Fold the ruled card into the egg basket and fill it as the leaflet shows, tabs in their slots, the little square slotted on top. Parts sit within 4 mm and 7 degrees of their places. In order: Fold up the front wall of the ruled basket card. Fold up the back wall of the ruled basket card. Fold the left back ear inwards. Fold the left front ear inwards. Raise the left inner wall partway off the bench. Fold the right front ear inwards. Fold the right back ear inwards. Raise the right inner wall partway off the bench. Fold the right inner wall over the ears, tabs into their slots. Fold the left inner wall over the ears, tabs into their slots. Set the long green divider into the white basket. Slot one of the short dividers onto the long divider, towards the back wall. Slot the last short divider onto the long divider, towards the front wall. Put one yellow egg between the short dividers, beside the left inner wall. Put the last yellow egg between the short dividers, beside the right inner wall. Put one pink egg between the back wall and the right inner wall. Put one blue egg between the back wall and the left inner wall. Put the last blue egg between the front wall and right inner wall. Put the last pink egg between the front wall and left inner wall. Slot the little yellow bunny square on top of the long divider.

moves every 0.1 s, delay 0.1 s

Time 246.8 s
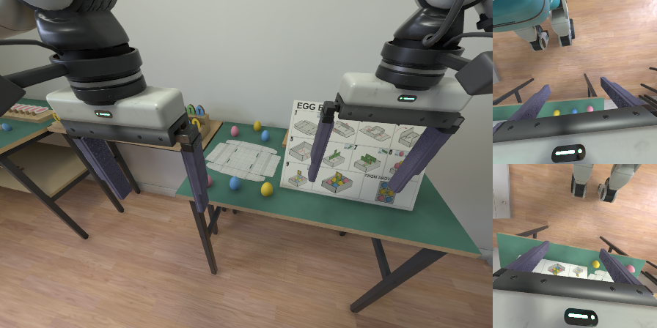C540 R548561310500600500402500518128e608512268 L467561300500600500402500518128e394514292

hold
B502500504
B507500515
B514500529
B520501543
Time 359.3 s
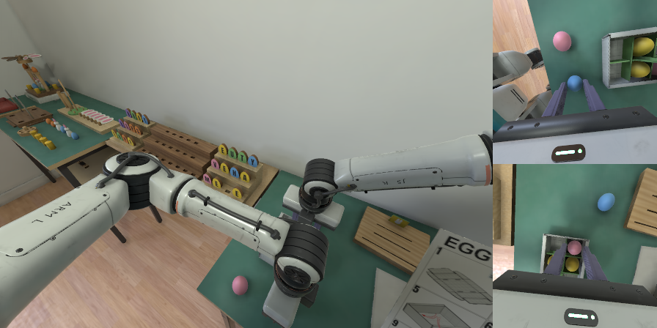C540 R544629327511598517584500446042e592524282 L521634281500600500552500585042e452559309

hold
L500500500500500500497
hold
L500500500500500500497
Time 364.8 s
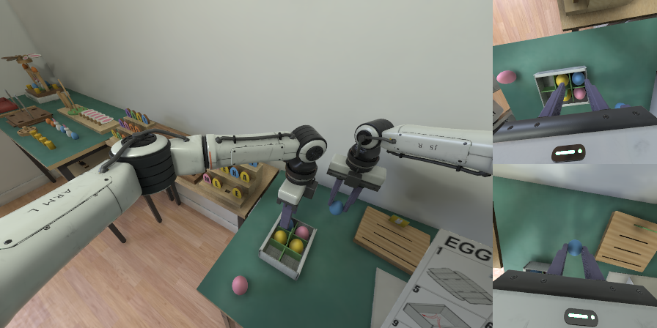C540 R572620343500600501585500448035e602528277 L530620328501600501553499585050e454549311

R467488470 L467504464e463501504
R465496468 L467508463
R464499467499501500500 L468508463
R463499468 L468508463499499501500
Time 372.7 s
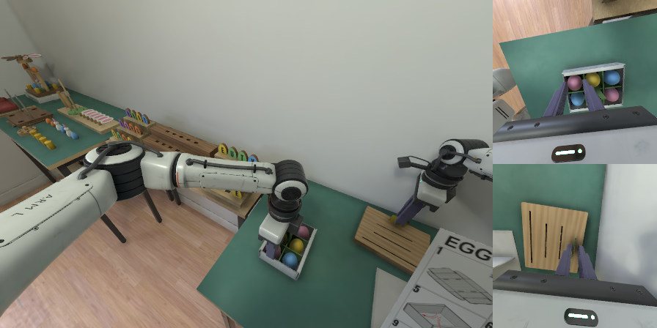C540 R624632337500600500563500577013e616541266 L521630313500600500554500584042e446555311

R500499500500500500497
hold
R500500500500500500497
hold
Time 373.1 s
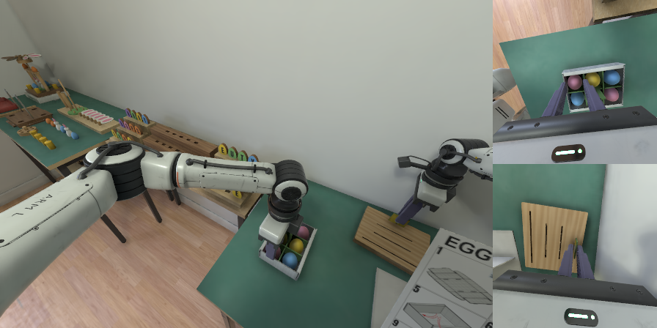C540 R624631337500600500563500577004e616541266 L521630313500600500554500584042e446555311

R500500500500500500497
hold
hold
R500498500 L500498500500500500512
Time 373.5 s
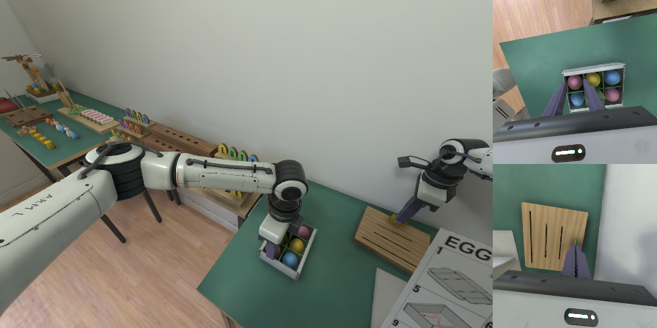C540 R624631337500600500563500577002e616541266 L521630313500600500554500584042e446555311

R500487500e501490499 L499488500e499490502
R497475500500500500508 L497476501
R485467497500499500500 L489468505
R471468494500498500500 L479467509
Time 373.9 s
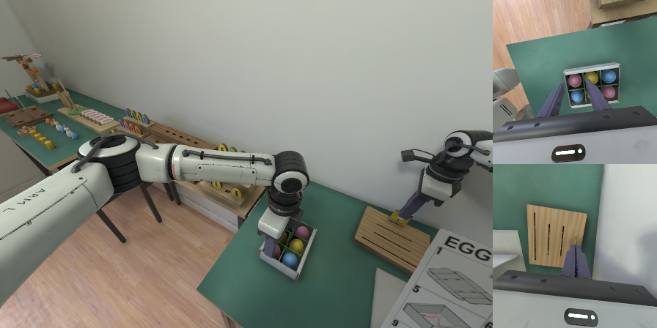C540 R621623337500600501563499578002e618535264 L518621314500600501554500584054e443550312

R459478493499498500500 L468474514
R452489491499498500500 L461484517
R448495490 L458489518
R448496490500498501500 L458490518
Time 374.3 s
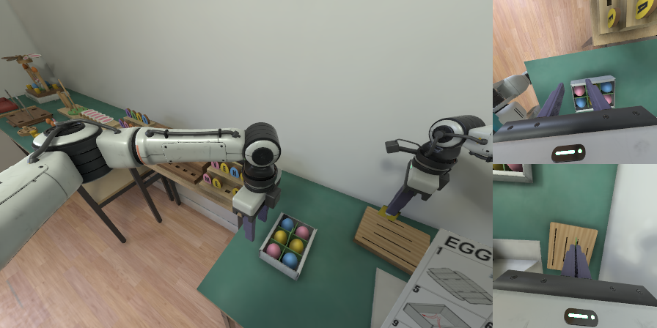C540 R601616333501600501561499579003e619529262 L503613320500600500554500584054e428546311

R449496490e492490507 L458490518e463491492
R449496491500498500500 L459491518
R448497491 L467493515
R448496491499498501500 L478494510
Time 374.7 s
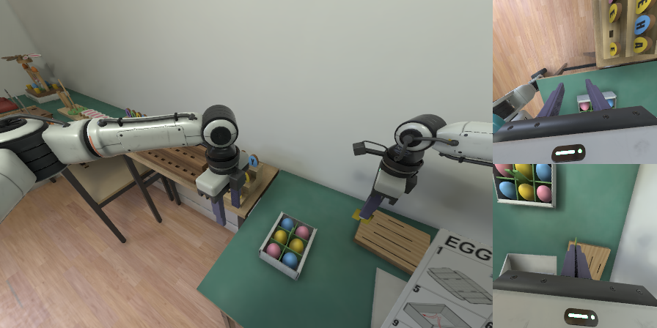C540 R579614329502600501559498581003e614524266 L486609328500600500554500584054e413543308

R449496490499498501500 L489497504
R450496490
R449496491500498501500e479493516
R449496491e475491517
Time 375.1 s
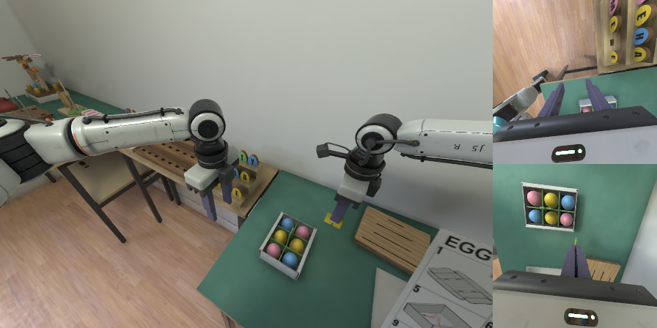C540 R556612324501600500556499583003e606522273 L483608329500600500554500584054e411542307

R449496490500498500500e474495517
R451496491500498500500e473497516
R461498493e478497512
R473498495500499501500
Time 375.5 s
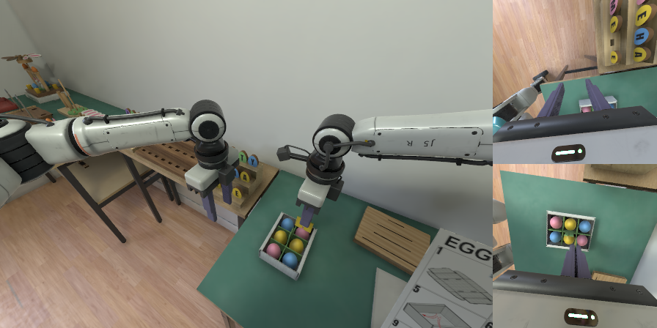C540 R536611320501600500554499584003e594520280 L483608329500600500554500584054e411543307

R486499497
hold
hold
hold
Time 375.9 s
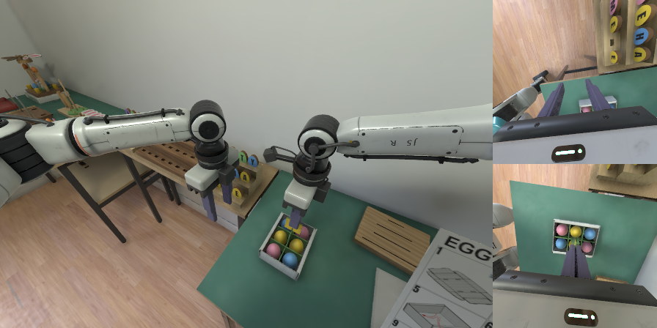C540 R532611320500600500554500584003e592520281 L483608329500600500554500584054e411543307

R501504501
R501509501
R500512500 L500500501
R500512500
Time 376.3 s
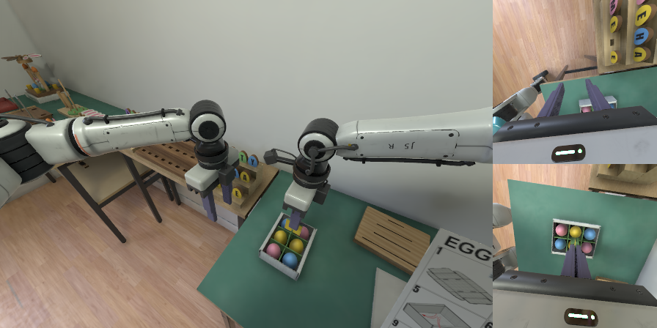C540 R533613320500600500554500584003e592521281 L483608329500600500554500584054e411543307

R500511500
R500509500
R500508500
R500507500
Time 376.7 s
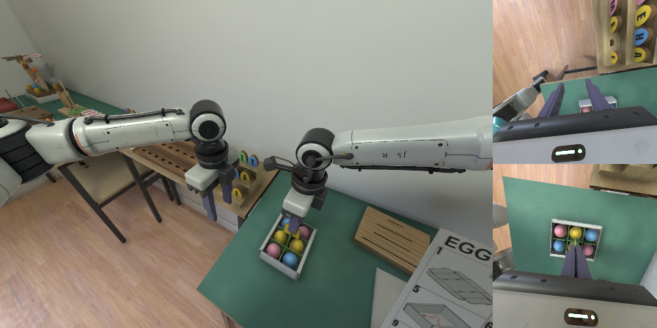C540 R533618320500600500554500584003e592524282 L483608329500600500554500584054e411543307

R500504500
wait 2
R501502500
R501501500500500500511
R501500500 L500500500
hold
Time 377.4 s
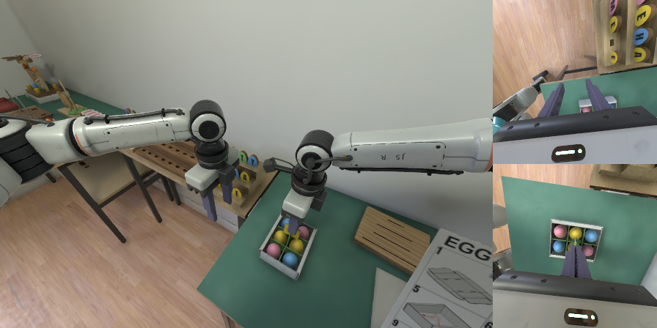C540 R533618320500600500554500584003e592524282 L483608329500600500554500584054e411543307

R500500500
hold
hold
R500498500500500500540
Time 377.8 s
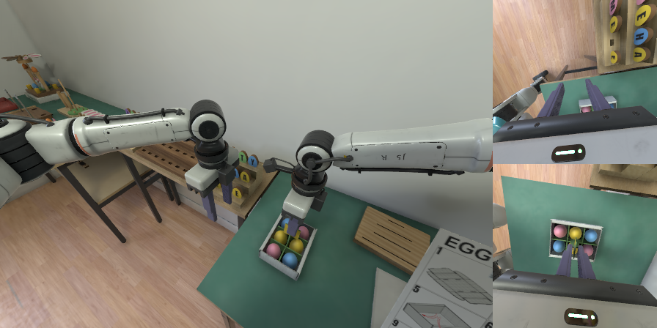C540 R533618320500600500554500584014e592524282 L483608329500600500554500584054e411543307

R500486500
R503474499
R516469497
R531472494
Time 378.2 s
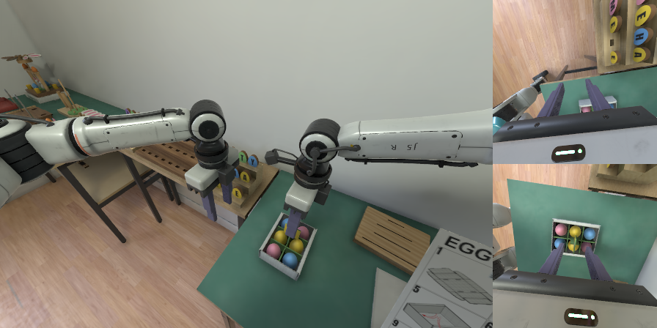C540 R536609319500600501554499584054e596520279 L483608329500600500554500584054e411543307

R543485492
R550499490e536498473
R553507489e534502472
R551507490e531505472
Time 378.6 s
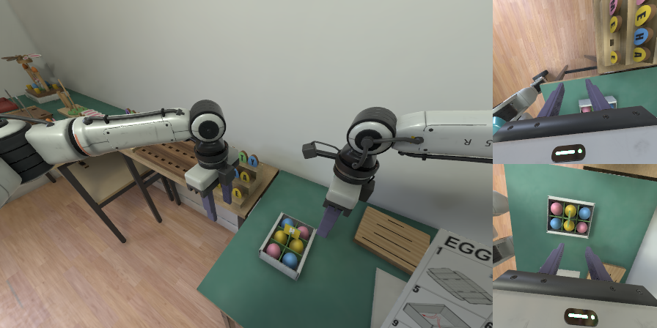C540 R556606315500600501554499584054e611518268 L483608329500600500554500584054e411543307

R541506492e523504477
R528504495e515504484
R514502498
hold
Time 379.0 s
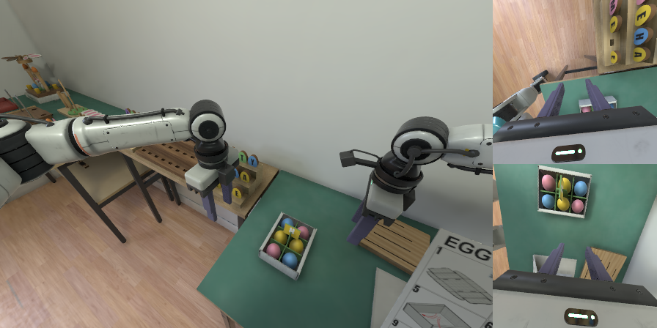C540 R569608313500600501554500584054e619520260 L483608329500600500554500584054e411543307

hold
hold
hold
hold
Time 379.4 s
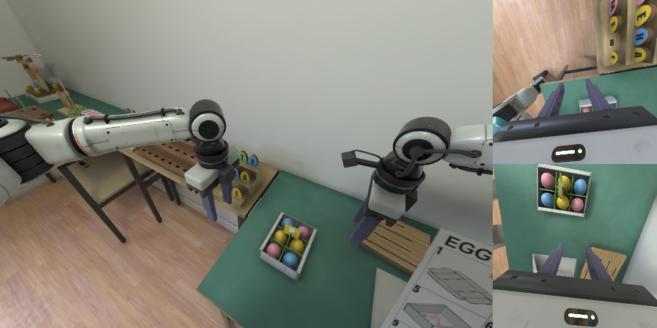C540 R569608313500600500554500584054e618520260 L483608329500600500554500584054e411543307

hold
hold
hold
hold
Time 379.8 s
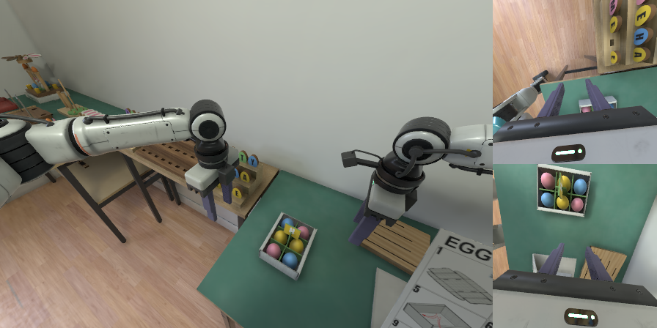C540 R569608313500600500554500584054e618520260 L483608329500600500554500584054e411543307

hold
hold
hold
hold
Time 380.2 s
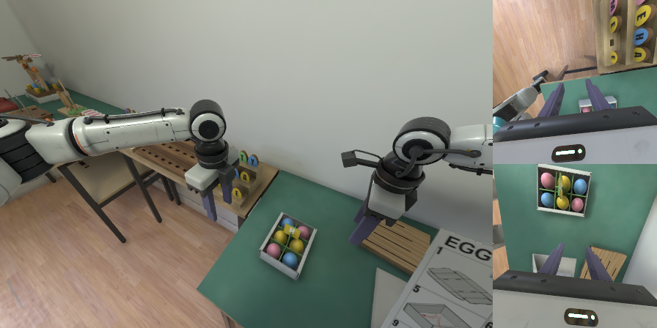C540 R569608313500600500554500584054e618520260 L483608329500600500554500584054e411543307

done
